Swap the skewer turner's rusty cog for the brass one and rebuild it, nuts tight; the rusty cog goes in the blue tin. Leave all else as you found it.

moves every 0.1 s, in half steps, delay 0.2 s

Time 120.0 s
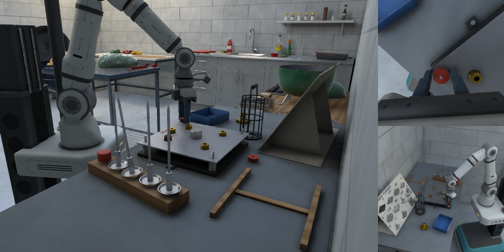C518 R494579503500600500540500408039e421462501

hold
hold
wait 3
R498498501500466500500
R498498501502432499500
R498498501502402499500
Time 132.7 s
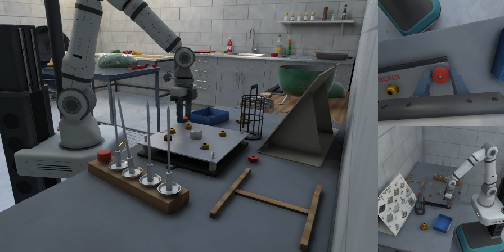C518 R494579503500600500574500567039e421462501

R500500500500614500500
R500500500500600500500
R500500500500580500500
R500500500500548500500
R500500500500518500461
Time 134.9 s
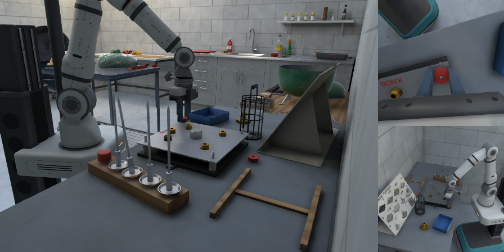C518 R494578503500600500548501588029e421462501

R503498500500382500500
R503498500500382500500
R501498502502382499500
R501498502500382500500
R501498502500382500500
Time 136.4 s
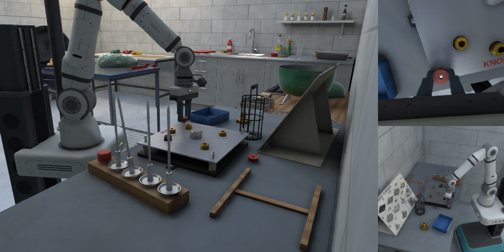C518 R494578503500600500457500410029e421462501

hold
hold
hold
R498484501
R500468503502506499500
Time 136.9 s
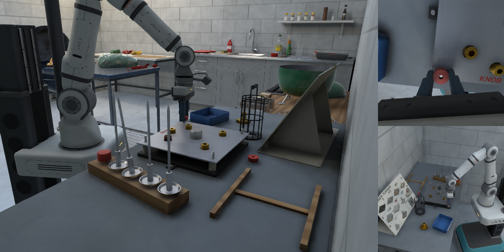C518 R494577503500600499470499405029e420462501

R501462504502532499500
R503466508500562500500
R509476516498578501500
R514488527500580500500
R518502536500584500500
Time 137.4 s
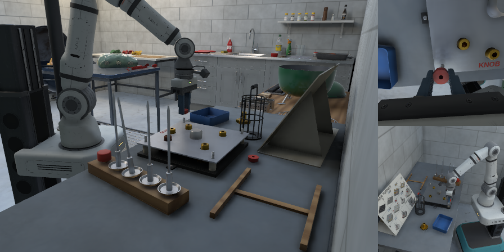C518 R495570504500600500437500422029e416461501

R523512540500588500500
R524516544500588500500
R523518543500588500500
R518524536502588499500
R515532529502588499500
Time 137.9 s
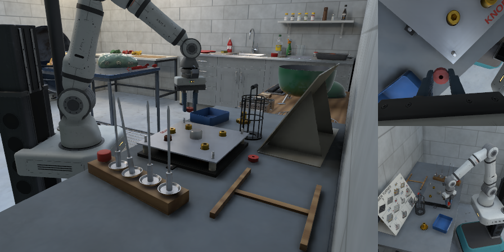C518 R500572515500600499401500488029e423463504

R511538519500590500500
R506544513500590500500
R503546508500590500500
R501544504500586500500
R500538500500572500500
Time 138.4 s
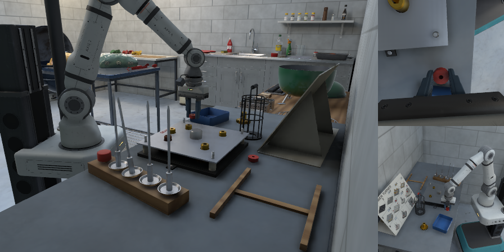C518 R503584520500600500427500569029e431466507

R500530500500556500500
R500524500500532500500
R500520500
hold
hold
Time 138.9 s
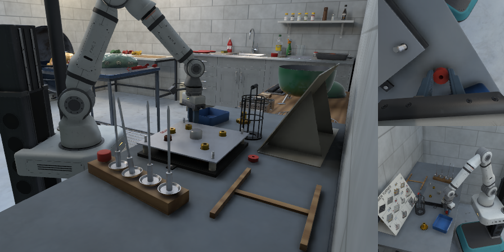C518 R503591520500600500454500589029e437468508

hold
hold
R500500500500500500512
hold
hold
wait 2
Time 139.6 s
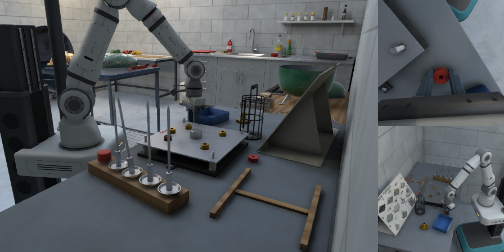C518 R503591520500600500454500589041e437468508

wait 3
R500480500
R499456498500500500511
R498426487
R500410468
R503410434
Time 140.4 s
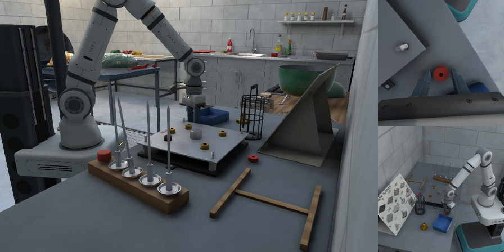C518 R503585520500600500454500589048e431466507

R504424404
R503448383
R504466373
R504482366
R505490365
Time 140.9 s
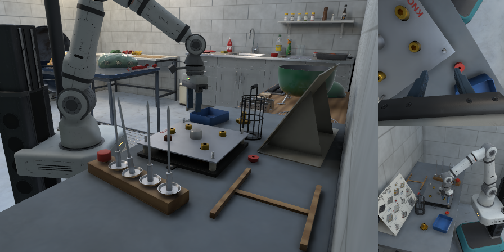C518 R504566494500600500454500589052e422463499

R505502374
R503514393
R503524427
R502528462
R501520484
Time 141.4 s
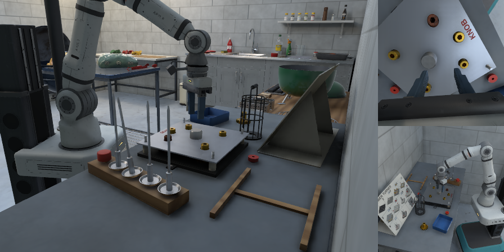C518 R504566467500600500454499589052e426464491

R500510493
hold
hold
hold
R500512500
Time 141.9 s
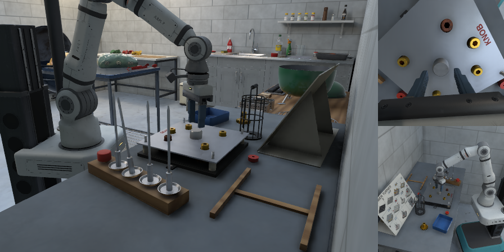C518 R504569463500600500454500589052e428465490

R500524500
R500538500
R500542500
R500536500
R500526500
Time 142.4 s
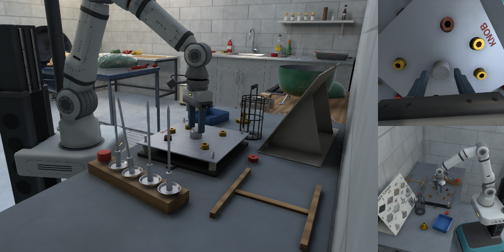C518 R504577463499600500454500589052e431466489

R500512500
R500504500
hold
R500500500500500500460
R500500500500500500460
R500500500500500500460
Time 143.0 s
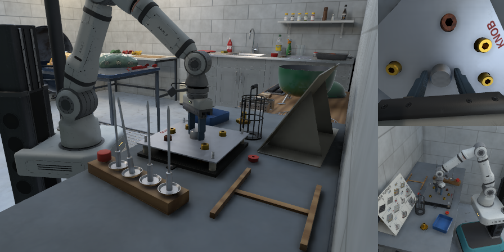C518 R505580463500600500454500589052e433467488

hold
R500500500500500500460
R500500500500500500490
R500498500500500500490
R499496498502502499490
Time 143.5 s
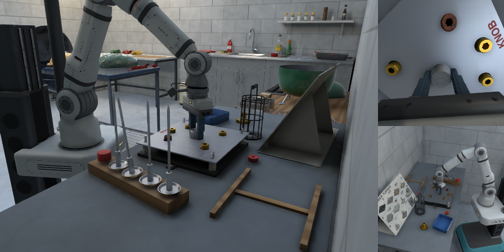C518 R505580463499600499454500589040e433467488

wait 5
R500482500
R500470500
R500458500
R499450498
R499438496
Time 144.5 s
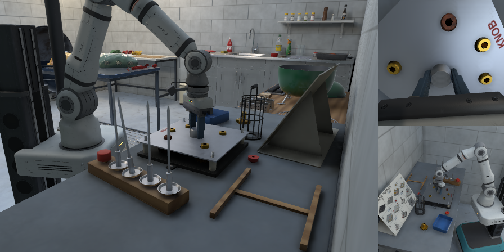C518 R505577463499600500454500589040e431466489

R501432487
R500444468
R504466446
R513486428
R525498417
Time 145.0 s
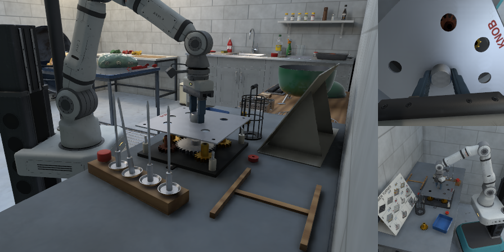C518 R505564459500600500454500589040e427465488

R536502416
R546504419
R553502426
R560502429
R562502432
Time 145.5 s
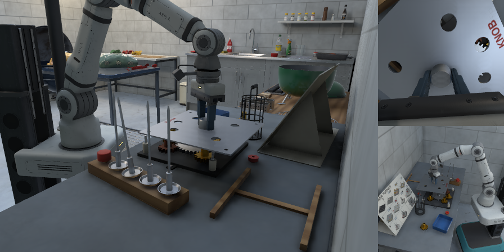C518 R515565436499600500454499589040e439471478

R565502433
R565502433
R562502432
R558502430
R557502428
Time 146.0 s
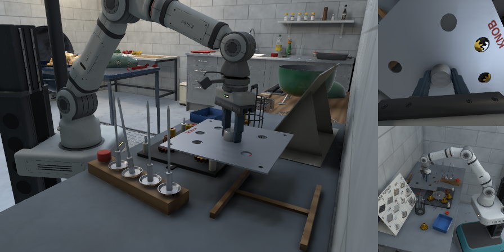C518 R531567418499600500454499589040e455485465

R552502424
R541502420
R525504424
R512510438
R503534456499500498500
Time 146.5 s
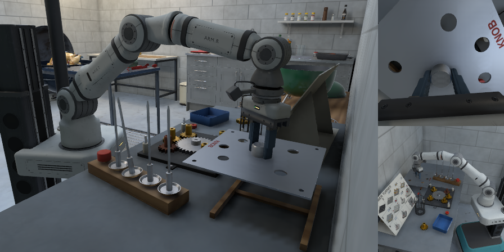C518 R542569400499600500454499589040e467507452

R501556473
R498562487
R498550497
R498528501
R498512501
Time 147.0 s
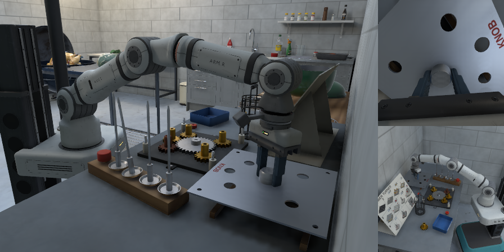C518 R543582391500600500454500589040e469515447

R500500500
hold
hold
hold
hold
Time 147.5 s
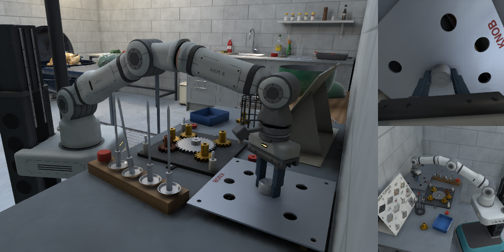C518 R544586391500600500454500589040e470516447

hold
R497492502
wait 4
R498496501
R498500501
R497502500
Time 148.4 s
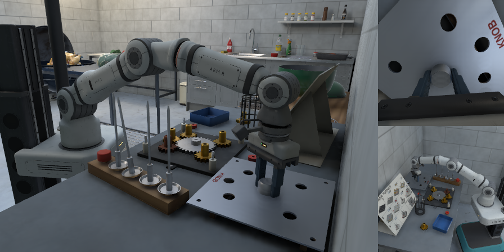C518 R543586392500600500454500589040e469515447

R497502500
R500504500
R500504503
R500494500
R498494501
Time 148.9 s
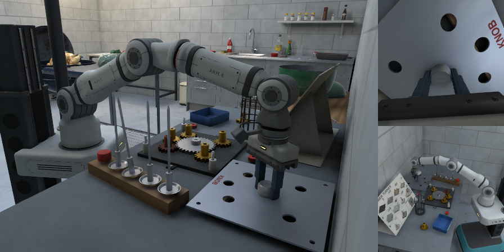C518 R543587391500600500454500589040e469515447

hold
hold
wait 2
R498498501500500500513
hold
hold
